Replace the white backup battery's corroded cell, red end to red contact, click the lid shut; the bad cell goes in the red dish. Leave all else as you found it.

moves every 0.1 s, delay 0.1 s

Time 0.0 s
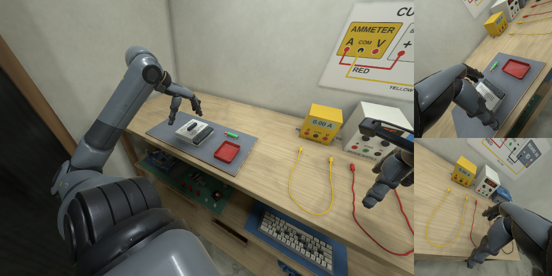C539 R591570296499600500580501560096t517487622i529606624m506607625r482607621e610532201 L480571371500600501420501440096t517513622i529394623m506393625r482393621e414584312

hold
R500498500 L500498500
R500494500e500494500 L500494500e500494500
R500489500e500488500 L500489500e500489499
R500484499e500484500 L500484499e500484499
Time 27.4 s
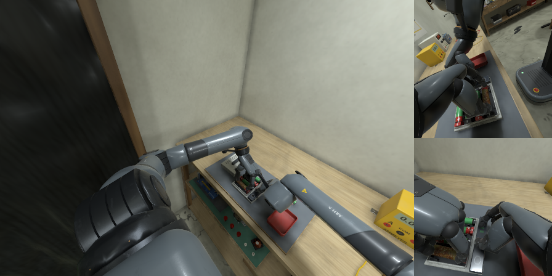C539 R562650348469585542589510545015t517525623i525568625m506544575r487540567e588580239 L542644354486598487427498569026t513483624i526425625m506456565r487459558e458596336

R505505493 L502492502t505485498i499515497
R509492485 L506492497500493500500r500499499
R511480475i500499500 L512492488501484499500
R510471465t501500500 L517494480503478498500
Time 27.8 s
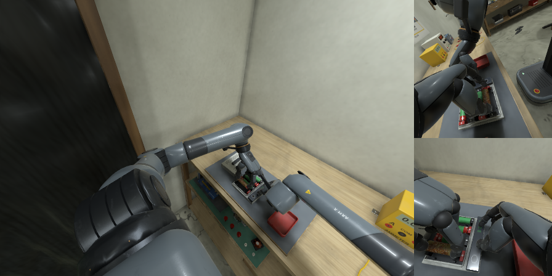C539 R563648343470587540589510545018t508523623i526570626m506544575r487540567e591578234 L542641352486598487425498566027t515483624i526425625m506455563r486458556e456595334

R510471457t510502500 L518497477504474498500t503481496i499519495
R510474454t511502500 L519499476503473498500t503477495i498522494
R512476455t508501500 L520501476503472498500t503474494i498525493
R516478455 L521501477504472499500t504471492i498528491
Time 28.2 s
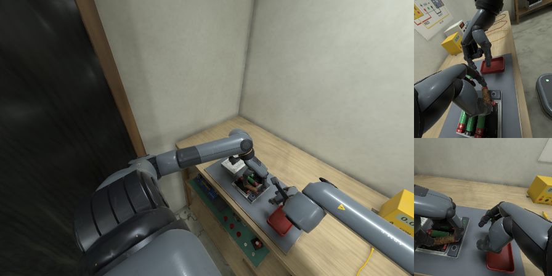C539 R568636326471587540589509545016t513524623i525569625m506544575r487540567e603571221 L550639344493599487406498533027t515484624i526425625m506455563r486457556e449598330

R519479455t502500500 L521501476504472499500t505467491i497531489
R522480455499499500500 L520501475504472499500t506466490i497533488e506523478
R525482456 L520502475505472499500
R528483458498500499500 L521503475505472500500
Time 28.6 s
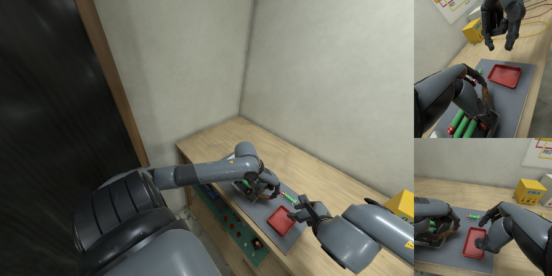C539 R575627307471587540589509545016t517524623i525569625m506544575r487540567e611563201 L559639334499600490400498491027t512483624i526425625m506455563r486457556e449606322

R531485459 L521504476505472500500
R531486460499499500500 L521506477505472500500
R530486461499499500500 L521508476504473501500
R524488468 L518506479504477501500
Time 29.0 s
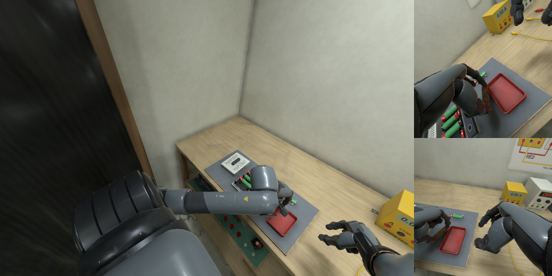C539 R588620289471588539589509545016t517524623i525569625m506544575r487540567e612553179 L568641324502600496414500450026t512483623i526425625m506455563r486457556e459617311

R516492478499499500500 L513504485503483501500
R509496489 L507503491502490501500
R503499497
Lt506474494i498526492
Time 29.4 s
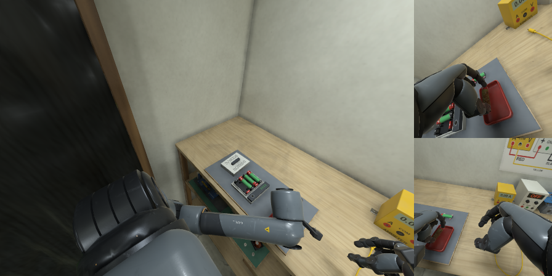C539 R596616278471588538588509546016t517524623i525569625m506544575r487540567e609547166 L574643317501600501430501428026t512483623i526425625m506455563r486457556e470622305

Lt506482497i499518496
Lt506485498i499515497
L501500500
L501502500
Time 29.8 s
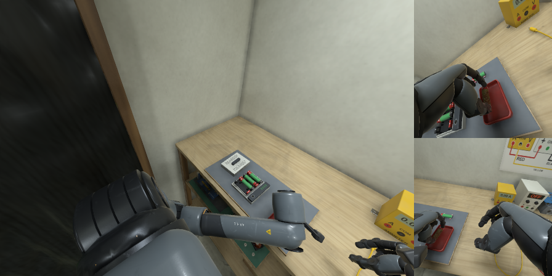C539 R597616278471588537588509546016t517524623i525569625m506544575r487540567e609546165 L574643317501600501431501428027t514483624i526425625m506455563r486457556e470622304

L500509499
L500515497
L500514498
L500510499500500499500
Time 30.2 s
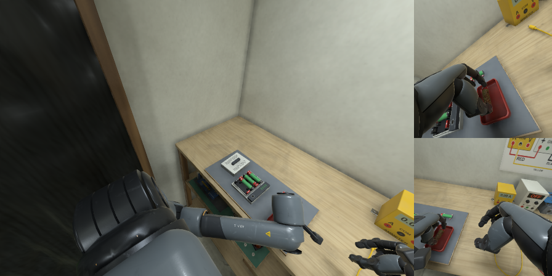C539 R597616278471588537588509546016t517524623i525569625m506544575r487540567e609546165 L574647316501600501431501428027t515483624i526425625m506455563r486457556e470622303

L499505499
L499502500
R500500500
hold
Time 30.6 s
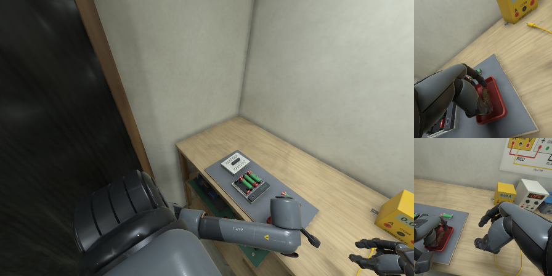C539 R597616278471588537588509546016t517524623i525569625m506544575r487540567e609546166 L574650316501600501431502428027t515483624i526425625m506455563r486457556e468623303

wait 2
L500499499
L499497498
L499497498
hold
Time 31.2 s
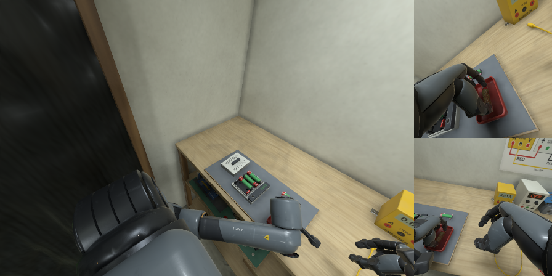C539 R597616278471588537588509546016t517524623i525569625m506544575r487540567e609546166 L574649316501600501431502428027t515483624i526425625m506455563r486457556e468623303

L500500499
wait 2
Lt502486498i499514497m500500501r500500501
L500501500t502493499i500507499m500501505r500501505
Lt501500500i500499500m500501510r500503509
Lt501503500i500496500m500500508r500501507
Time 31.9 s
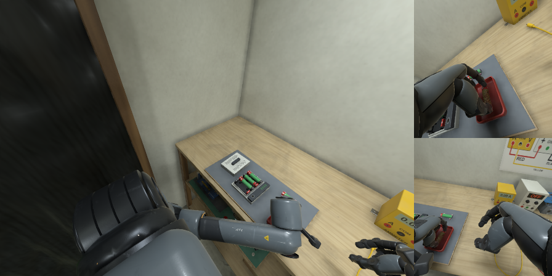C539 R597616278471588537588509546016t517524623i525569625m506544575r487540567e609546166 L574649315501600501431502428027t515484624i526425625m506455564r486457557e468623302

Lt501503500m500500506r500500506
L499498500t501503500m500500504r500500503
L500492501
L502486503500499500500r500501501
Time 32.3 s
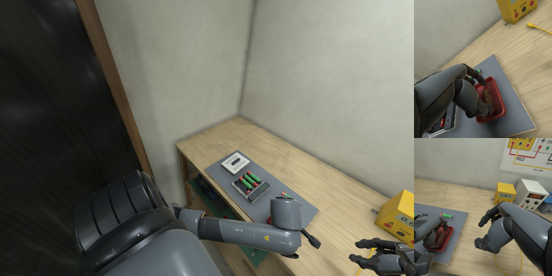C539 R597616278471588537588509546016t517524623i525569625m506544575r487540567e609546166 L574649315501600501431502428031t517486624i526421625m506456573r487459566e468623302

L509487514500496501500e515497508
L517491526500494501500e523496511
L522495535499492501500e527495511
L524499538499491500500e529493510
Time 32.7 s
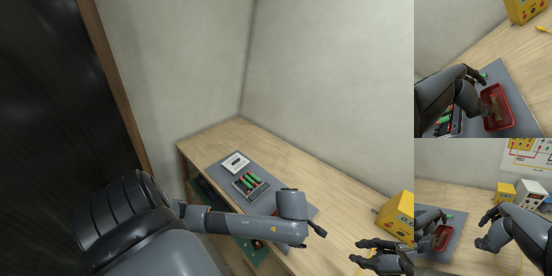C539 R597616278471588538588509546016t517524623i525569625m506544575r487540567e609546166 L578644322501600501434501425032t517487624i526421625m506456575r487460567e475621306

L523500537500491500500e527491509
L521500534500492500500e525490509
L516500525500494500500
L510500516501496500500
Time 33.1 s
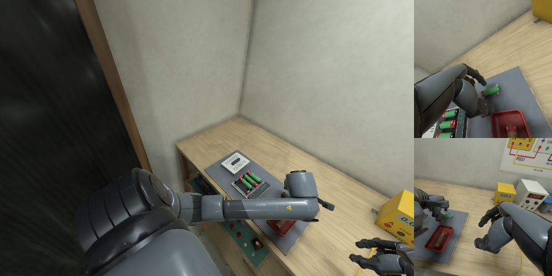C539 R597616278471588538588509546016t517524623i525569625m506544575r487540567e609546166 L588644338500600499445499416032t517487624i526421625m506456575r487460567e487618310

L504500508
hold
hold
hold
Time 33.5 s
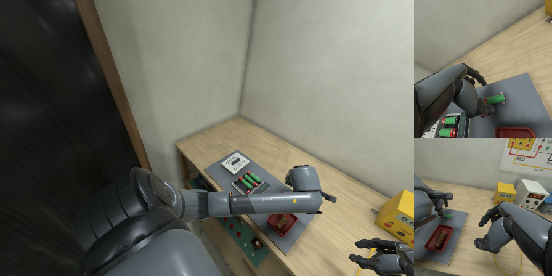C539 R597616278471588537588509546016t517524623i525569625m506544575r487540567e609546166 L591644342500600500448500415032t517487624i526421625m506456575r487460567e490616311

hold
hold
hold
L500507500t500495500i500505500
L500515499
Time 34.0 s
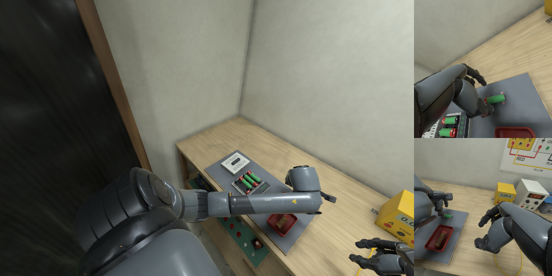C539 R597616278471588537588510546016t517524623i525569625m506544575r487540567e609546166 L591644342500600500448500415032t517487624i526421625m506456575r487460567e490616311

L500519499t500495500i500505500
L500519499t500496500i500506500
L500515499t500496500
L500512499t500496500
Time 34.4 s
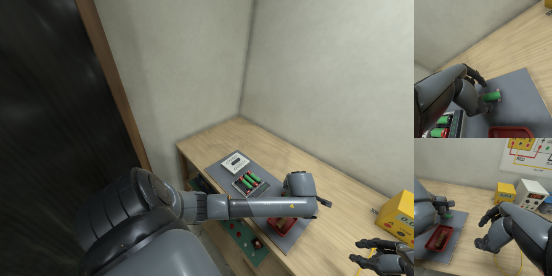C539 R597616278471588537588509546016t517524623i525569625m506544575r487540567e609546166 L591651342500600500448500415024t517482624i526427625m506456575r487460567e489617309

L499509500i500504499
L499506500t500492498i499509498m500500498r500500498
Lt500499500i500500499m500499500r500500501
L500501500i500497501m500500501r500500501
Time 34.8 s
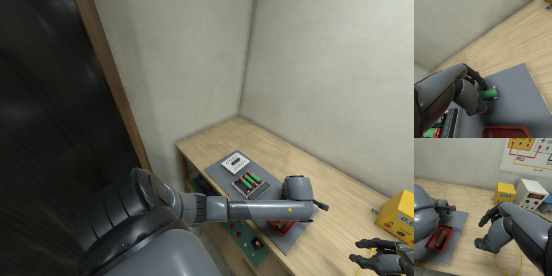C539 R597616278471588538588509546016t517524623i525569625m506544575r487540567e609546166 L591655342500600500448500415017t517478624i525433624m506456575r487460566e488618309

Lm500500501r500500501
L500501500i500498501
Lt500498500i500501500
Lt500495500i500505500
hold
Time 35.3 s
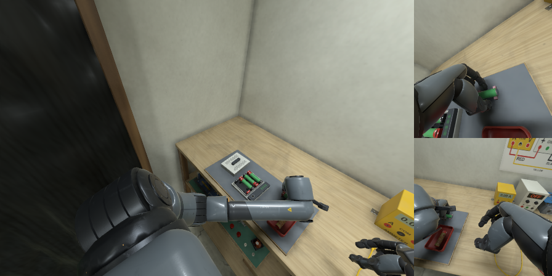C539 R597616278471588538588509546016t517524623i525569625m506544575r487540567e609546166 L591655342500600500448500415016t517476624i525431625m506456575r487460567e489618309

Lt500495500
Lt500495500i500507500
hold
Lt499496500i499508499
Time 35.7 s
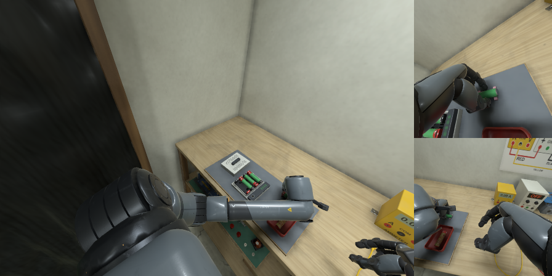C539 R597616278471588537588509546016t517524623i525569625m506544575r487540567e609546166 L591655342500600500448500415008t517470624i525434626m506456575r487460567e489618308

Lt500496500i499509499
Lt500499500i500505499
Lt501496499i500507498m500500499r500500499
Lt501492497i499511496m500500497r500500497
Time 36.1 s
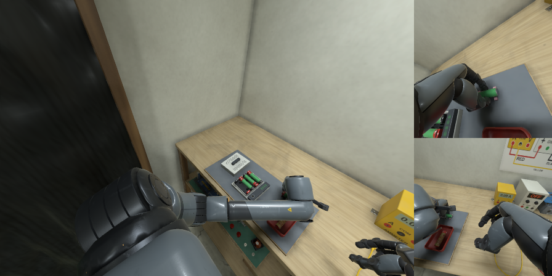C539 R597616278471588538588509546016t517524623i525569625m506544575r487540567e609546166 L591655342500600500448500415005t517469624i525438626m506456575r487460567e489618309

Lt501489496i499513495
Lm500500497r500500497
Lt502489497i499513496m500500497r500500497
Lm500500497r500500497
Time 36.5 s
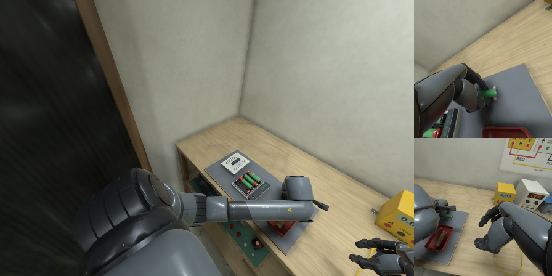C539 R597616278471588537588509546016t517524623i525569625m506544575r487540567e609546166 L591655342500600500448500415004t516468623i525439625m506456572r487460563e488618308

Lm500500497r500500497
hold
L499500500t503489497m500500497r500500497
L498492500499503500500
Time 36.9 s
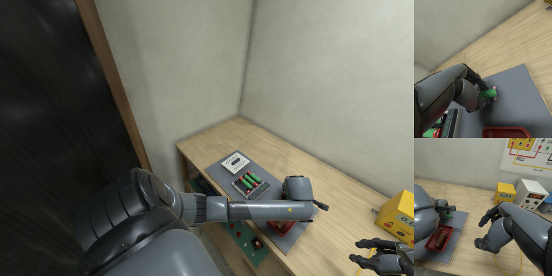C539 R597616278471588538588509546016t517524623i525569625m506544575r487540567e609546166 L591655342500600500448500415004t516468623i525439626m506456568r487460560e489618309

L496484501499507500500
L490481502499517501500m500500497r500499498
L485484503499526501500
L482485505499531500500e468490524
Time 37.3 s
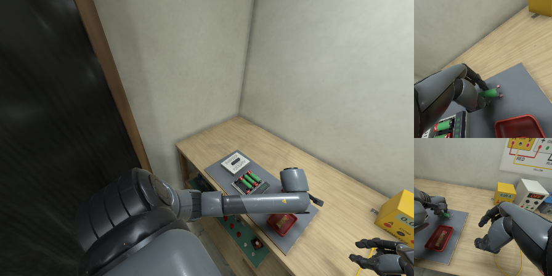C539 R597616278471588538588510546016t517524623i525569625m506544575r487540567e609546166 L588649342499600499433499426004t516468623i525439626m506456565r487459557e484617311

L481486505498533500500m500499499r500498499
L482487505498534500500
L482488504498534501500
L482489505498533501500
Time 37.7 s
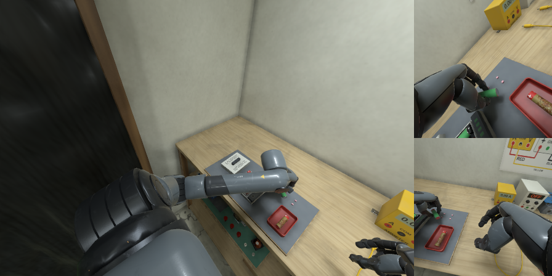C539 R597616278471588538588509546016t517524623i525569625m506544575r487540567e609546165 L580643344498600499405498467004t516468623i525439626m506455564r486457556e472612321

L482491505498533501500
L481494505498534501500
L481495505498534501500
L482497505498533501500
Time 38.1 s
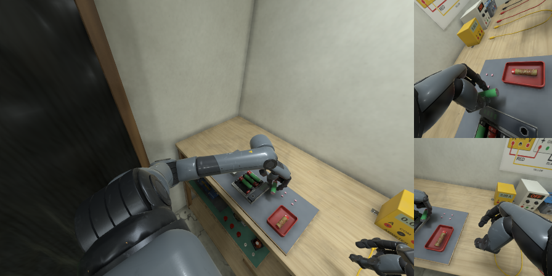C539 R597616278471588538588509546016t517524623i525569625m506544575r487540567e609546165 L571640346496600499402496518004t516468623i525439626m506455564r486457556e465602331

L483498505498533501500
L482499504499533502500
L482498504499534502500
L482499504499534502500
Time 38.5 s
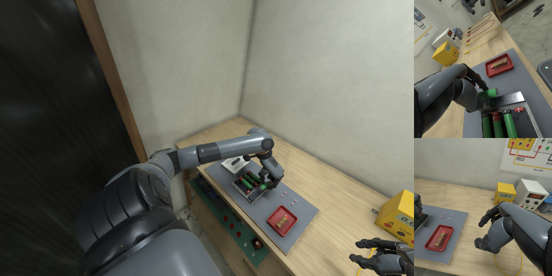C539 R597616278471588538588509546016t517524623i525569625m506544575r487540567e609546165 L563639347494600501423495564004t516468623i525439626m506455564r486457556e466596336

L481500505499533501500
L481500504499533502500
L481500504500534502500
L482501504500534501500
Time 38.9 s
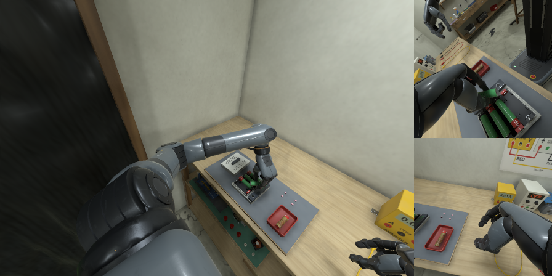C539 R597616278471588537588509546016t517524623i525569625m506544575r487540567e609546165 L555639349493600504464494593004t516468623i525439626m506455564r486457556e471592339

L482501504501534501500e510489506
L481501504501534502500e506478511
L481501504501533502500e504472513
L481502505501531501500e502472512
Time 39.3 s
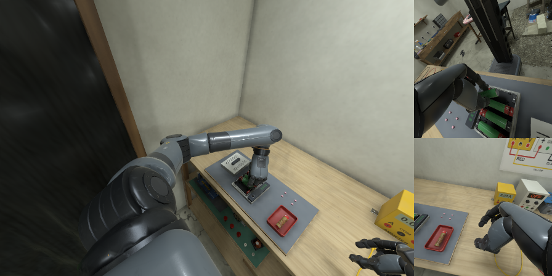C539 R597616278471588537588509546016t517524623i525569625m506544575r487540567e609546166 L547640351495600508516493598004t516468623i525439626m506455564r486457556e474586342

L483503504500528501500e501479508
L488507502500520501500e501492503
L494511500500511501500e502500500
L498508500500505501500
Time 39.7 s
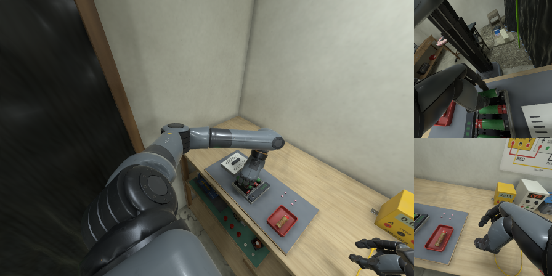C539 R597616278471588537588510546016t517524623i525569625m506544575r487540567e609546166 L541643352498599510550492586004t516468623i525439626m506455564r486457556e475577346

hold
L500500500
hold
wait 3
L500503499500499498500
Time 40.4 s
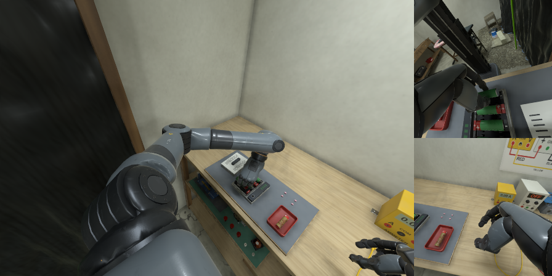C539 R597616278471588537588509546016t517524623i525569625m506544575r487540567e609546165 L541644352498599510552492585004t516468623i525439626m506455564r486457556e476578346

L500506499501498497500
L500506499
L501505499500500499500
L502504499
